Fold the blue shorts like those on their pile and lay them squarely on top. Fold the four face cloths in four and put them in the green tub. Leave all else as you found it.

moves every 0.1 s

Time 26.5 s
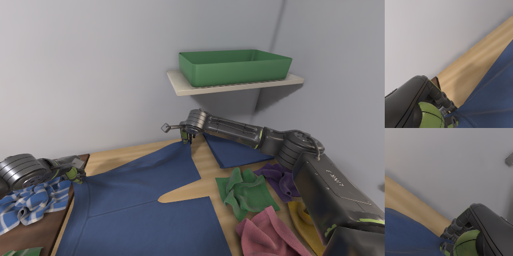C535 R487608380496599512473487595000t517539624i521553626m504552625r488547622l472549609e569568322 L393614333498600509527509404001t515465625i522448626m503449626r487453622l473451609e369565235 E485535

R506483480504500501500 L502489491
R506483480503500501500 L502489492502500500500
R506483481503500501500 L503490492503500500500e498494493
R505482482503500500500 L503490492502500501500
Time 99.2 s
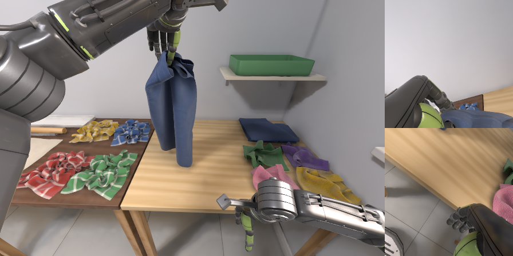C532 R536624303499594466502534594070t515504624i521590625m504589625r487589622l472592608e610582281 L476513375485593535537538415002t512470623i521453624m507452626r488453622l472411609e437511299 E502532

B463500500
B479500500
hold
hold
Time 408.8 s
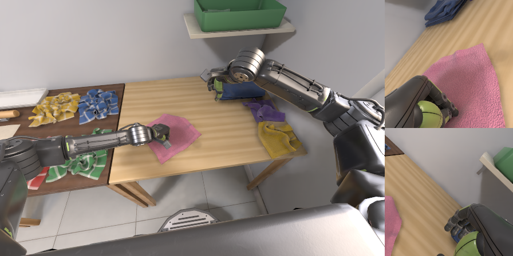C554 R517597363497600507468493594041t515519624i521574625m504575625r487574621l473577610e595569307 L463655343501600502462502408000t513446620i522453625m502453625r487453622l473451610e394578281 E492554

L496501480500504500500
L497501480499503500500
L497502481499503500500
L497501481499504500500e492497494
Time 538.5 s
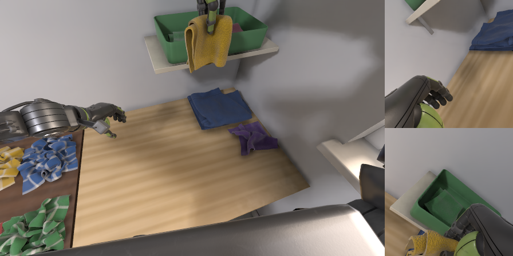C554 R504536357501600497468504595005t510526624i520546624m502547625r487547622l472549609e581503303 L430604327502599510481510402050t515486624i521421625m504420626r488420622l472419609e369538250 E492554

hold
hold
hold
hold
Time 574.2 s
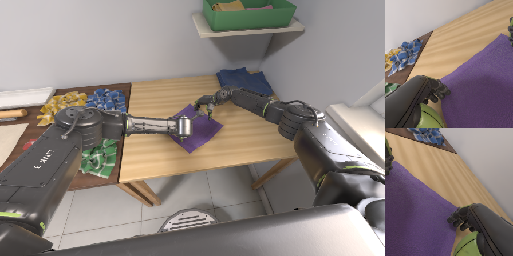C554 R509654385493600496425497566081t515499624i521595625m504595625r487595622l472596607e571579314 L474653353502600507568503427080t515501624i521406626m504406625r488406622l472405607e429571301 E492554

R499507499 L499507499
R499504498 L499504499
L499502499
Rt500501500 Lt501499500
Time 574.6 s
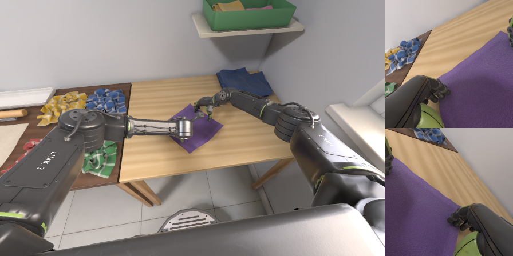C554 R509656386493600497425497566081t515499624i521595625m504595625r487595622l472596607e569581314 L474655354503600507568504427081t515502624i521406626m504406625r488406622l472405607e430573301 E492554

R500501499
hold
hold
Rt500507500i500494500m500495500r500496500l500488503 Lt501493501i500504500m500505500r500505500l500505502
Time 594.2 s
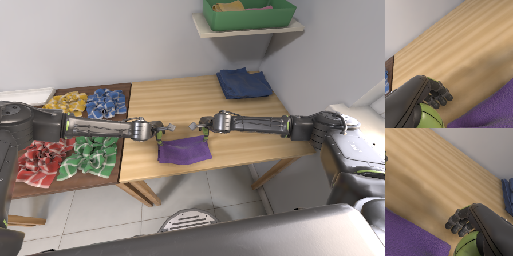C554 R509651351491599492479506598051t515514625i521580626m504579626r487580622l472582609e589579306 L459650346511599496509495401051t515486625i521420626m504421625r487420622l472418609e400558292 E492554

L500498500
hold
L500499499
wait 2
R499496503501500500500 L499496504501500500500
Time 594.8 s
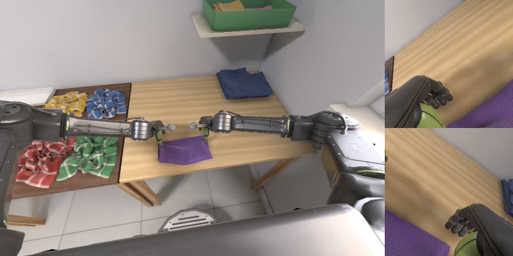C554 R509651351491599493479505598051t515514625i521580626m504579626r487580622l472582609e589579306 L459650346511599496509495401051t515486625i521420626m504421625r487420622l472418609e400558292 E492554

R499493508503500500500 L498493508503499500500
R500488510504500501500 L497489509504499501500
R501485508504500501500e502492503 L496486507504500501500e499491500
R503482504503501501500 L496482503503500500500
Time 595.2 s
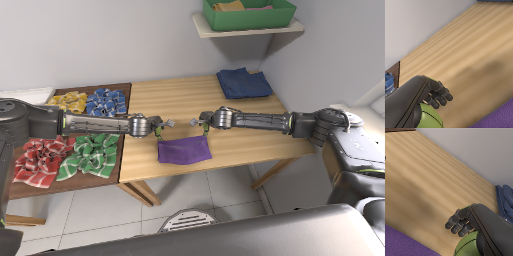C554 R509646356489599498479499598051t515514625i521580626m504579626r487580622l472582609e590577307 L458645350510599501510500400050t515486625i521420626m504421625r487420622l472418609e400556292 E492554

R505481500502501500500 L494480499502499500500
R507479499502500500500 L493479498502500500500
R507478499 L492479498502500500500
R507481500501500500500 L493482498
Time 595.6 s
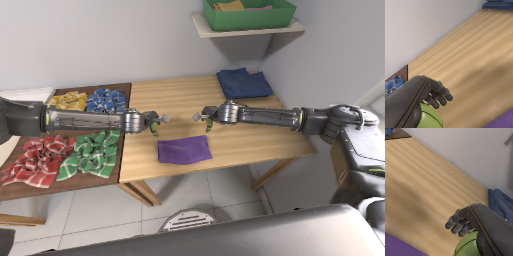C554 R512637356489599501480497598051t515514625i521580626m504579626r487580622l472582609e594573306 L455636350510599504511503401050t515486625i521420626m504421625r487420622l472418609e396551290 E492554

R505486500501500500500 L495486498501500500500
L497492499e498492499
R501497499 L499497499e501494501
Le501498501
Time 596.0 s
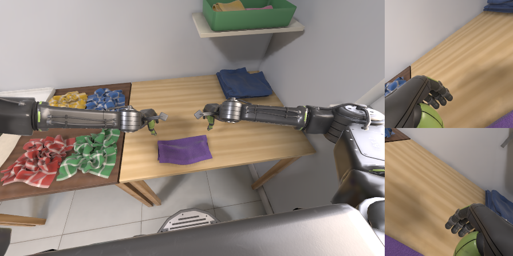C554 R513635356489599501480496598051t515514625i521580626m504579626r487580622l472582609e595571306 L454634350510599505511504401050t515486625i521420626m504421625r487420622l472418609e394548289 E492554

hold
R499499499t500495500i500505500m500506500r500506500l500506500
R498497498500497500500t500485500i500515500m500515500r500515500l500514498 L497496497500501501500
R496496496501493500500 L494494496
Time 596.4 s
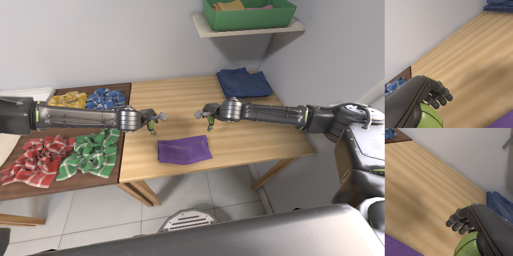C554 R513634356489599501477496597069t515505625i521589626m504589626r487589622l472592608e596571306 L453633349509599505510504401050t515486625i521420626m504421625r487420622l472418609e394547288 E492554

R494495493501488499500 L490491494501502501500
R492495491500485499500e502490502 L488489492501503502500
R491495491501484499500 L487488491501503502500
R491495491501483499500 L487489491500503502500
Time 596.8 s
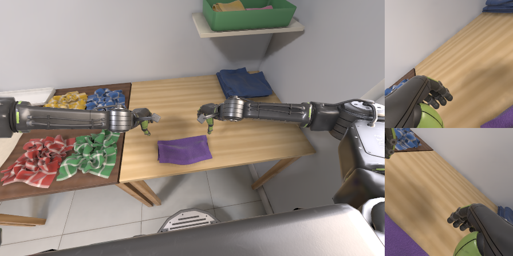C554 R510633353491600500455496589081t515499625i521594626m504594626r487595622l472594607e597568306 L448629346507600506506505400050t515486625i521420626m504421625r487420622l472418609e389544284 E492554

R491496490501483499500 L488489491500504502500
R491496491501484500500 L489488491501504502500e487496487
R491497491500484500500 L489488491501503503500e486499486
R490497491500483499500 L489488491501503503500e487498486
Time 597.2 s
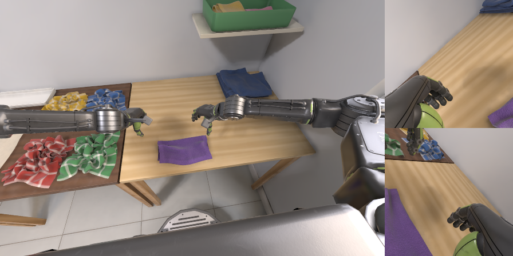C554 R506632349492600498434496575081t515499625i521594626m504594626r487595622l472594607e597565307 L443625343503600506500506400050t515486625i521420626m504421625r487420622l472418609e384543279 E492554

R490499490501483499500 L489488491501503502500
R490498491501484499500 L489487491500503502500
R491498491501484499500 L490488490500503502500
R490499490501484499500 L491488490501503501500
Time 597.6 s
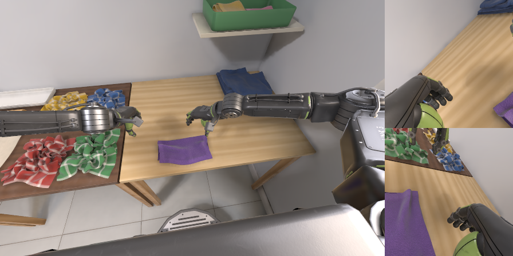C554 R502631345494600498417496556081t515499625i521594626m504594626r487595622l472594607e595562309 L438619339501600507495507400050t515486625i521420626m504421625r487420622l472418609e380540272 E492554

R490500490501484500500 L491488491501504501500
R490501490501484500500 L491488491500504500500e489501483
R490502490501483500500 L491487490500503500500e489503482
R489503489501483499500 L490488489501503500500e490498482
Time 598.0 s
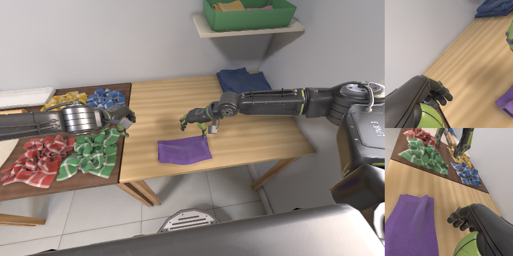C554 R497633341495600497406496534081t515499625i521594626m504594626r487595622l472594607e591559312 L434614335501600508490508401050t515486625i521420626m504421625r487420622l472418609e375539265 E492554

R489504490502484499500 L491487490501503500500e492496483
R488504490502484500500e487502507 L492487490501503500500e492496483
R490506490501483500500e487504506 L492487490501503500500e492497482
R489506490501483500500 L492486490501503500500e492501481
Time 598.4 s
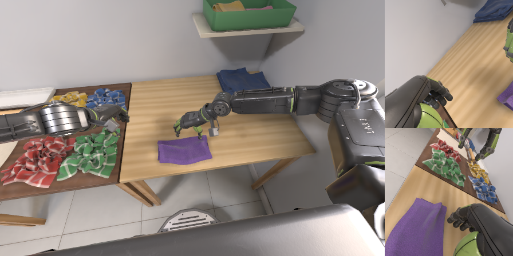C554 R492635337496600498400496509081t515499625i521594626m504594626r487595622l472594607e586559315 L430609331501599510485510402050t515486625i521420626m504421625r487420622l472418609e371538256 E492554

R489509489501484499500 L493489490500503499500e492505481
R489507490502484499500 L494488490500503499500e493503482
R491506491502487500500 L495489492501503500500
R494505493501491500500 L496492494
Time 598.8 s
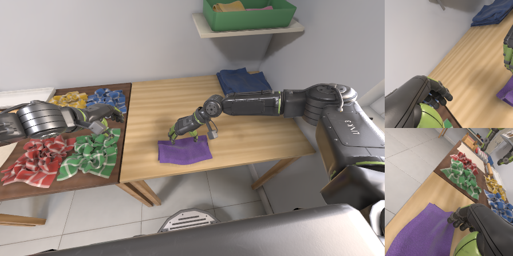C554 R488639333497600499401497488081t515499625i521594626m504594626r487595622l472594607e581564316 L427604327502599511481511402050t515486625i521420626m504421625r487420622l472418609e368539248 E492554

R498502496500495500500 L499495496
hold
hold
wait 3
L502499499
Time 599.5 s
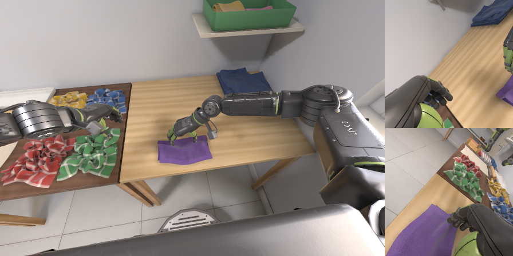C554 R487639332497600499401497485081t515499625i521594626m504594626r487595622l472594607e580565316 L427604327502599511481511402050t515486625i521420626m504421625r487420622l472418609e368539246 E492554

R502499500
hold
hold
hold
R501503498
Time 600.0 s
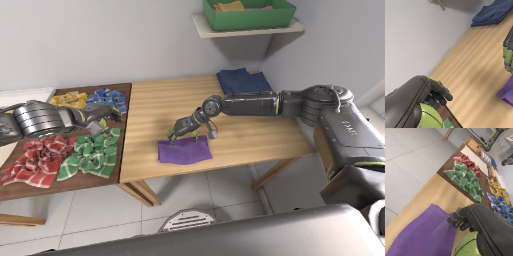C554 R488639333497600499401497485081t515499625i521594626m504594626r487595622l472594607e580565316 L427604327502599511481511402050t515486625i521420626m504421625r487420622l472418609e368539247 E492554

R501506498
R501510499
R501513499
R501514498500500499500
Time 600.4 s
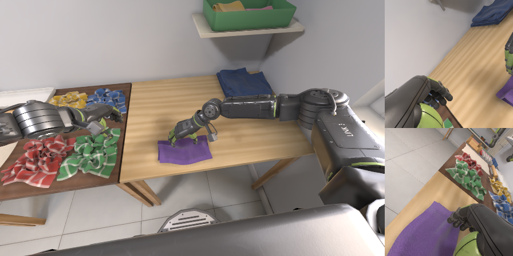C554 R488643332497600499401497485081t515499625i521594626m504594626r487595622l472594607e579568316 L427604327502599511481511402050t515486625i521420626m504421625r487420622l472418609e368539247 E492554

R502515498
R502515499
R501514499
R501514499
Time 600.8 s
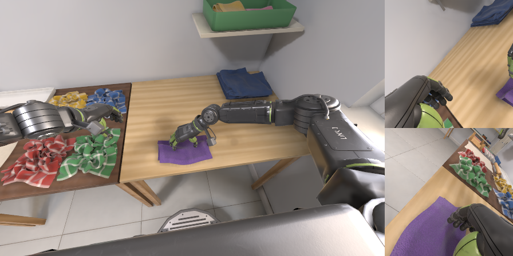C554 R488650332498600499401498485081t515499625i521594626m504594626r487595622l472594607e577572315 L427604327502599511481511402050t515486625i521420626m504421625r487420622l472418609e368539247 E492554

R501514498
R501511499
R501507499501500500500e496502501
R501504499t500503500i500499500r500495500l500497501
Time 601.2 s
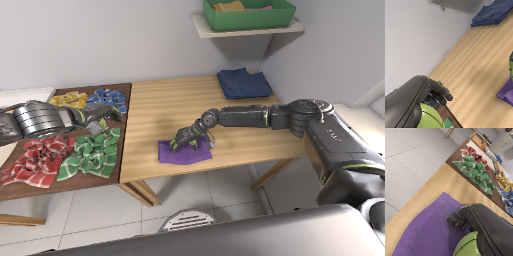C554 R488655332498600499401498485081t515498624i521594626m504594626r487595622l472594607e576575315 L427604327502599511481511402050t515486625i521420626m504421625r487420622l472418609e368539247 E492554

Rt500508501i500497501m500498500
Rt500513501i500495501m500497500
Rt500512501
Rt501509501i500497500
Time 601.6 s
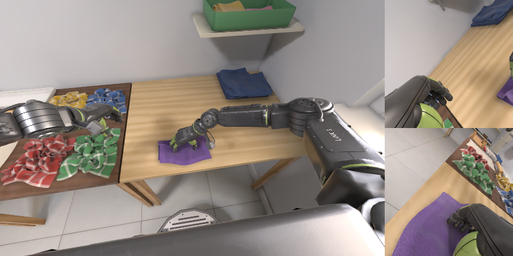C554 R488655332498600500401498485074t515503625i521592626m504592625r487590622l473589609e576574315 L427604327502599511481511402050t515486625i521420626m504421625r487420622l472418609e368539247 E492554

Rt501505500r500498500l500501500
Rt501513500i500494500m500496500
Rt501524499i500488500m500493500
Rt502529497i500485499m500491499r500498500l500499500
Rt502527495i500485498m500490499r500495500l500495500
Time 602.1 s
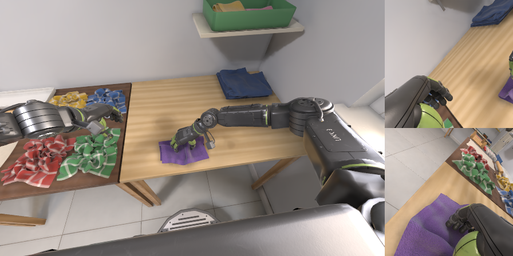C554 R488655332498600500401498485048t515521625i521582626m504586625r487588622l473589609e576574315 L427604327502599511481511402050t515486625i521420626m504421625r487420622l472418609e368539247 E492554

Rt502524493i500482497m500485498r500487500l500487500
Rt501518494i500482497m500484499r500485500l499486500
Rt501513495i500485497m500487498r500486500l499488500
Rt501511496i499486497m500490499r500490500l500491500
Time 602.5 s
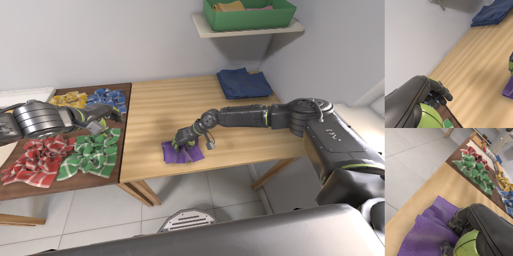C554 R488655332498600500401498485015t517540620i521569624m504571624r487573622l472574609e576574315 L427604327502599511481511402050t515486625i521420626m504421625r487420622l472418609e368539247 E492554

Rt501511496i499487497m501491499r500492500l500493500
Ri499487497
Rt501512496i500486497m501492499r500495499l500496500
Rt501513495i500485496m500492498l500497500
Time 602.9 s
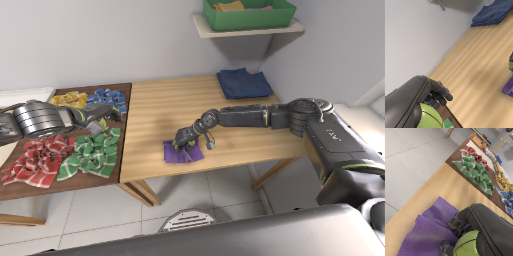C554 R488655332497600500401497485011t517540620i521566625m504566625r487564622l472566609e576575315 L427604327502599511481511402050t515486625i521420626m504421625r487420622l472418609e368539247 E492554

Rt501514495m500492498r500496500l500497500
Rt500515494i499484495m500491497r500497500l500497500
Rr500497500
R503502499
Rt501515494l500499500
hold
Rt501516494
Rm500491497r500498500
Ri500483495
Rt501516493l500499500
Rm501490497
Rr500498499
Rl500499500
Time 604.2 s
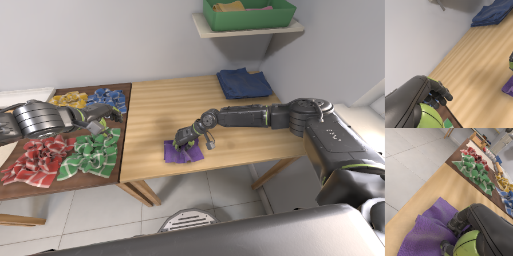C554 R487655332497600500401497484010t518541621i521566626m504565625r487560622l472561609e576574315 L427604327502599511481511402050t515486625i521420626m504421625r487420622l472418609e368539247 E492554

Rt501517493i500482495
hold
Rm500490497r501498500
Rt501518492i499482494l500499500
Rm500489496r500497500
hold
hold
Rt501519492
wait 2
R503500499i499481494l500499500
R503497499
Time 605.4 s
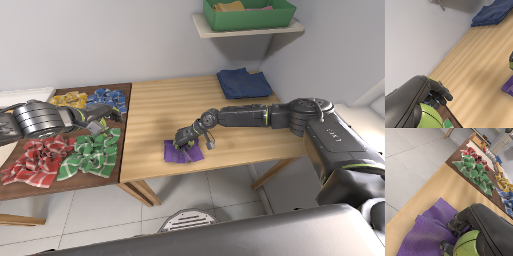C554 R488655332498600500401498484010t517540621i520565626m503564626r487559622l472559609e576574315 L427604327502599511481511402050t515486625i521420626m504421625r487420622l472418609e368539247 E492554

R503493499500500500500
R502488500t501520491r501498499
R501485499m501490496
R501485499
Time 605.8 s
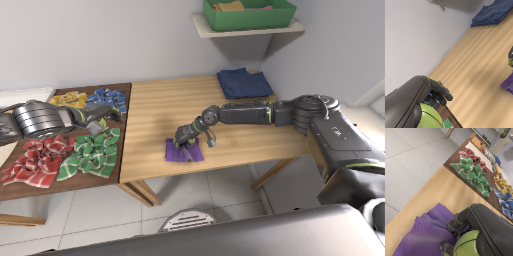C554 R488650332498600500401498484009t517540622i520565626m504563625r488558622l472559609e577572315 L427604327502599511481511402050t515486625i521420626m504421625r487420622l472418609e368539247 E492554

R501486499500500501500
R500486499r500498500
R501486499l500499500
R501486499
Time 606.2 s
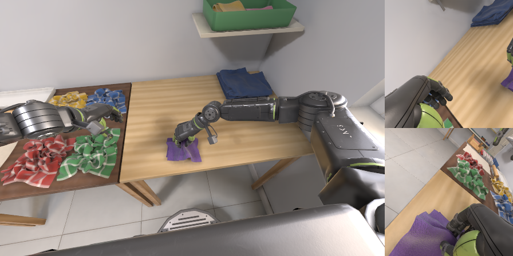C554 R488644332497600500401497484009t517540622i520565626m504563625r488557622l472558609e579569315 L427604327502599511481511402050t515486625i521420626m504421625r487420622l472418609e368539247 E492554

R501486499
R500486499499500501500e501491502
R501489499e501492502
R501492499e500496501
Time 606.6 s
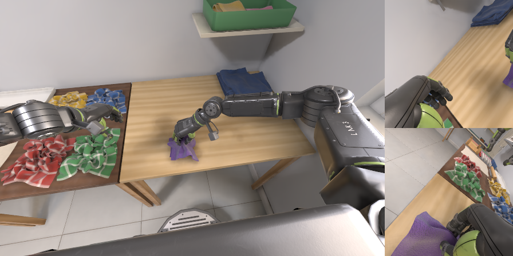C554 R488640332496600499401496484009t517540622i520565626m504563625r488557622l472558609e580565316 L427604327502599511481511402050t515486625i521420626m504421625r487420622l472418609e368539247 E492554

R501495499e501498500
hold
hold
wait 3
R501491499501501500500
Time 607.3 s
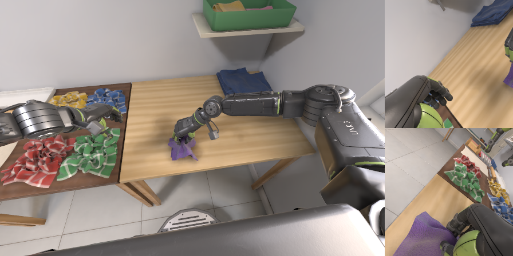C554 R488639332496600499401496484009t517540622i520565626m504563625r488557622l472558609e580565316 L427604327502599511481511402050t515486625i521420626m504421625r487420622l472418609e368539247 E492554

R501482499501502500500
R502472501500503500500
R504465501499504500500
R505463502500506500500m501490496
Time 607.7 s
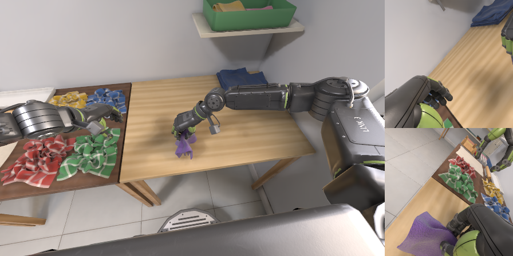C554 R489628332497600499401497489009t517540622i520565626m504563626r488557622l472558609e583558316 L427604327502599511481511402050t515486625i521420626m504421625r487420622l472418609e368539247 E492554

R506463503500509500500
R507465503499511499500t502521491
R510465505499513498500i500481493e510474497
R512466507499513498500m500489496e510474495
